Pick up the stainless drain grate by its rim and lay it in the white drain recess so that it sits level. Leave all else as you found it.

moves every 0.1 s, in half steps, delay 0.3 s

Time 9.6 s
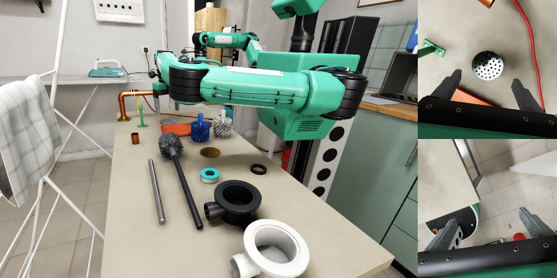C525 R491546545500600500482500598110e566491601 L459571467500600500572500569090e492521380

L500536500
L502522501
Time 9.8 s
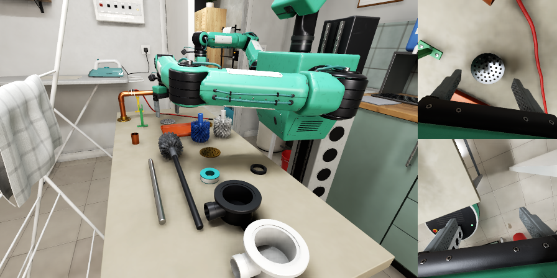C525 R491546545500600500482500598110e566491601 L459575467500600500572499569090e492523380

L502510499
hold
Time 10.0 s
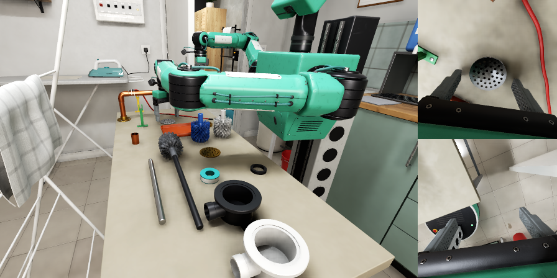C525 R491546545500600500482500598110e566491601 L458579468500600500572500569090e492526380

L501500498
hold
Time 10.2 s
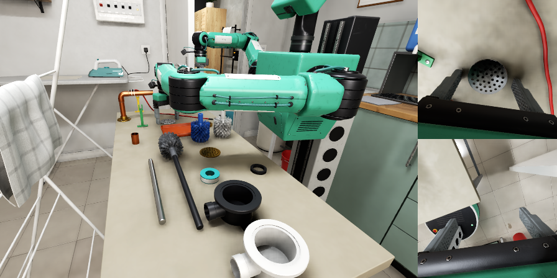C525 R491546545500600500482500598110e566491601 L458582468500600500572499569090e492527380

L502498499
L502498499499500502472
hold
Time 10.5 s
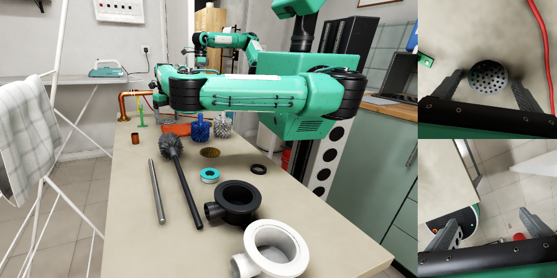C525 R491546545500600500482500598110e566491601 L458582468500600500572500569090e492528380

L502498499500500500500
hold
L502496499
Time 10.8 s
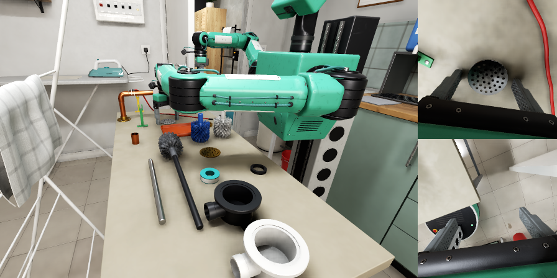C525 R491546545500600500482500598110e566491601 L458582468500600500572500569089e492527380

L503486495500498500493
L506470491500496500500
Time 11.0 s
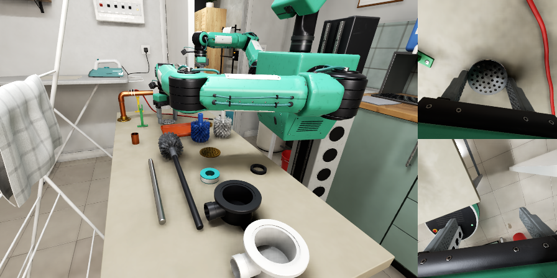C525 R491546545500600500482500598110e566491601 L458582468500600500572500569069e492527380

L510448484500494500500
L512430478500490500500
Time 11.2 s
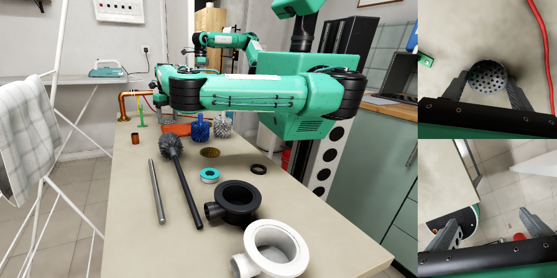C525 R491546545500600500482500598110e566491601 L458582468500600500572500569069e492527380

L515416467500488500500
L524412455500486500500
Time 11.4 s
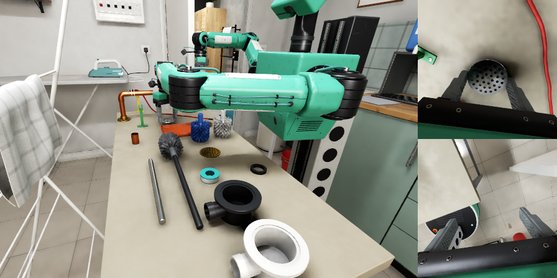C525 R491546545500600500482500598110e566491601 L459579467500600500571500570069e492526380

L530416440500484500500
L533426430500486500500
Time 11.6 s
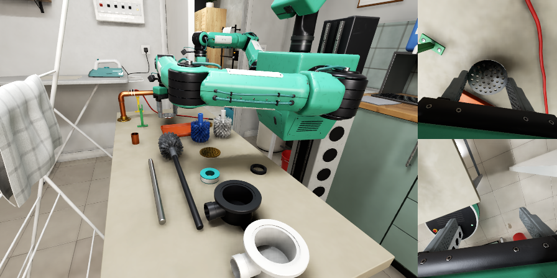C525 R491546545500600500482500598110e566491601 L460571465500600500568500573069e492522377

L538442419501486498500
L542458412501486498500e526468418
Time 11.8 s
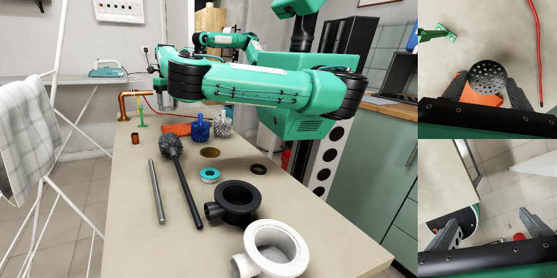C525 R491546545500600500482500598110e566491601 L462562460500600500564500577069e493517372

L543474406500486500500e537460408
L546484403498484499500e541474405
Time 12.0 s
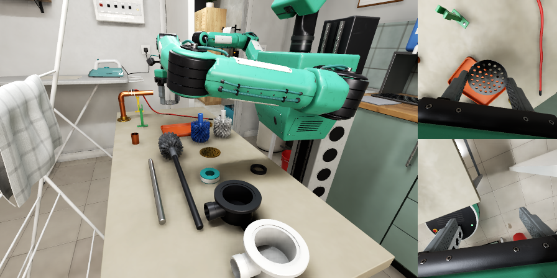C525 R491546545500600500482500598110e566491601 L465554452499600500560500580069e495513365

L547494401499484498500e543494408
L544498402501486498500
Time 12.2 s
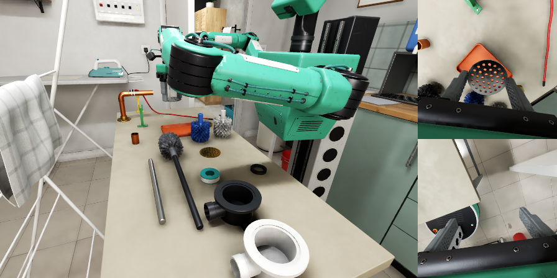C525 R491546545500600500482500598110e566491601 L470549443500600500555500583069e498510355

L545502400500486500500
L547502401500484500500
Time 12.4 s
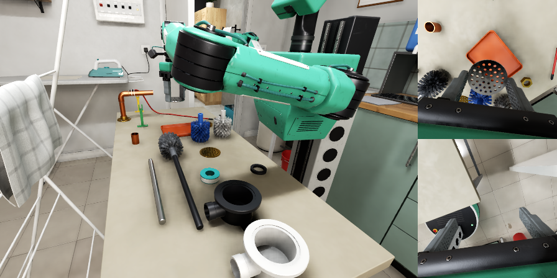C525 R491546545500600500482500598110e566491601 L475547432499600500550501586069e503506344

L547500401499484498500
L547500401499486498500
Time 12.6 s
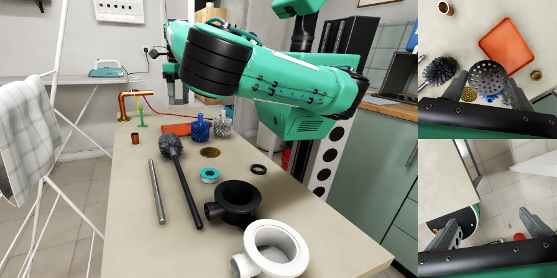C525 R491546545500600500482500598110e566491601 L479547422499600500546500589069e508507334

L546502403500486500500e576512423
L546502403500486500500e584510425
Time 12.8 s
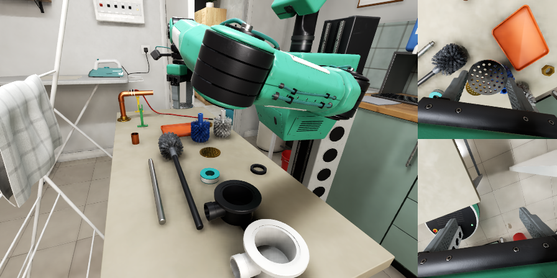C525 R491546545500600500482500598110e566491601 L484547411499600500540500592069e514508324

L547502401501486498500e592514427
L545500400501484498500e596514434
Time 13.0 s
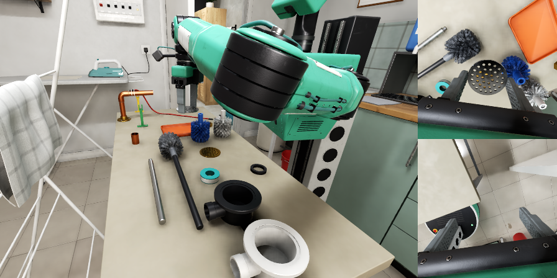C525 R491546545500600500482500598110e566491601 L489547400500600500535500594069e522510315

L545500400498484499500
L546502403498486499500
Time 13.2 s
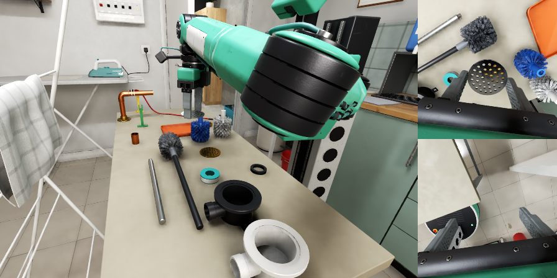C525 R491546545500600500482500598110e566491601 L494548389499600500530500596069e532511306

L546502403500486500500
L544500402500486500500
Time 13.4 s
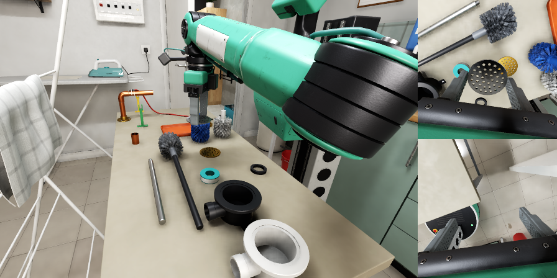C525 R491546545500600500482500598110e566491601 L499548378500600501524500597069e543512298

L544500404498484499500
L546500405498484499500
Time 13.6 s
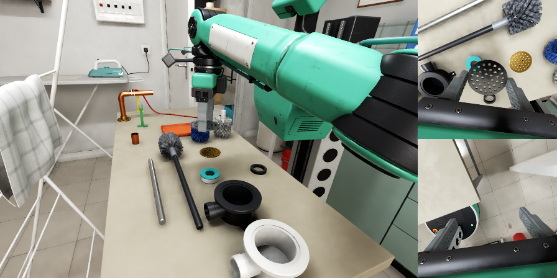C525 R491546545500600500482500598110e566491601 L504548368500600500518500598069e554515292

L546500405500486500500
L546500403500486500500
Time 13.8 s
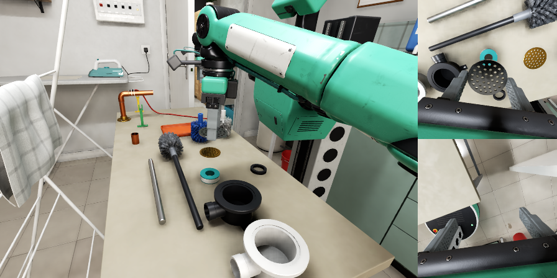C525 R491546545500600500482500598110e566491601 L509548357499600500513500599069e567518288

L544504402498486499500
L543506406498486499500
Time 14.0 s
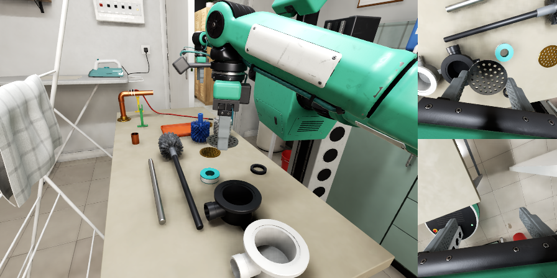C525 R491546545500600500482500598110e566491601 L514549346500600500507500600069e579520285

L543514406498484499500
L543524408500484500500
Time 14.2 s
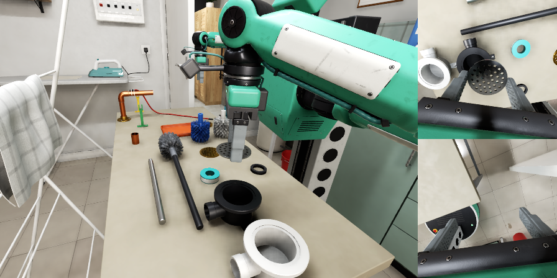C525 R491546545500600500482500598110e566491601 L519549335499600500501500600069e592523284

L539538415500486500500
L533550428498486499500e568510516
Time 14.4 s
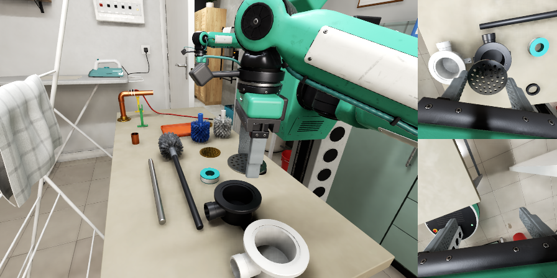C525 R491546545500600500482500598110e566491601 L524550325500600500496500600069e602525285

Re498504501 L523554450498488499500e548510515
L514550471498492501500e530506510
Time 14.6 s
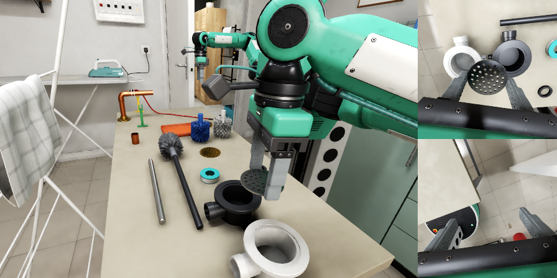C525 R491546545500600500482500598110e565491601 L529552314500600500490500599069e613526286

L508534486499494502500
L505518495
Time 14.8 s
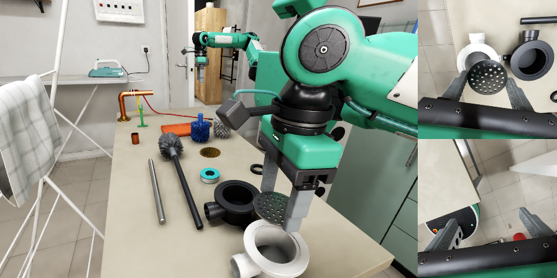C525 R491546545500600500482500598110e565492601 L532558306500600500484500599069e620527288

L502506501
hold
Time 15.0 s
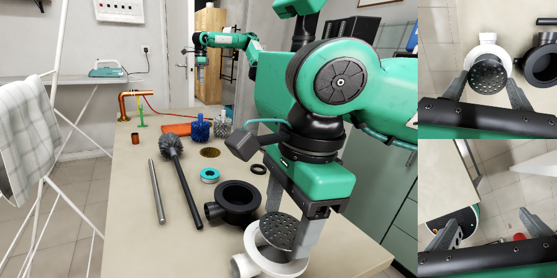C525 R491546545500600500482500598110e565492601 L534564302500600499481501598069e624528290

hold
L502496501
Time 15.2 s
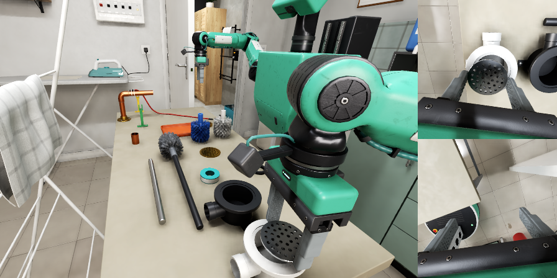C525 R491546545500600500482500598110e565492601 L534567301500600500480500598069e625528290

hold
hold
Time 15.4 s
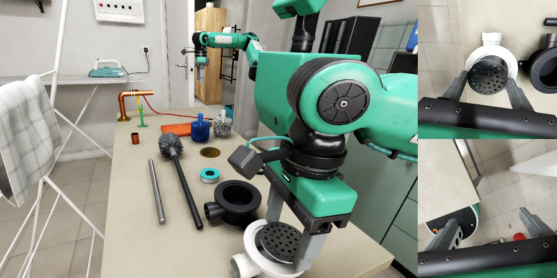C525 R491546545500600500482500598110e565492601 L534567302500600500480500598069e626528290

L499498502
hold
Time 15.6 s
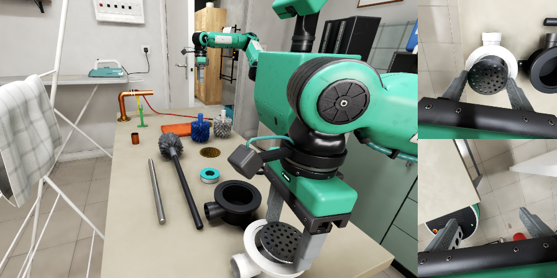C525 R491546545500600500482500598110e565492601 L534567301500600500480500598069e626528290

hold
hold
L497500503
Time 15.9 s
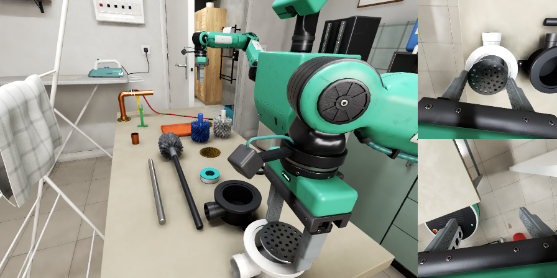C525 R491546545500600500482500598110e565492601 L534567302500600500480500598069e625528290

L493500504
L491502504
L491504504
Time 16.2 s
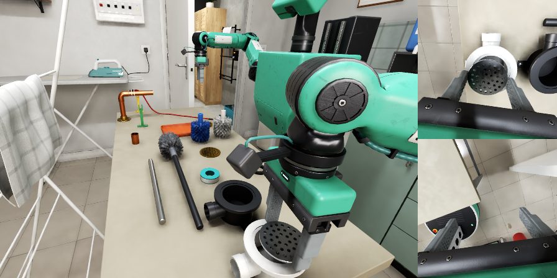C525 R491546545500600500482500598110e565492601 L534567302500600500480500598069e625528290

L495506503
L499506502
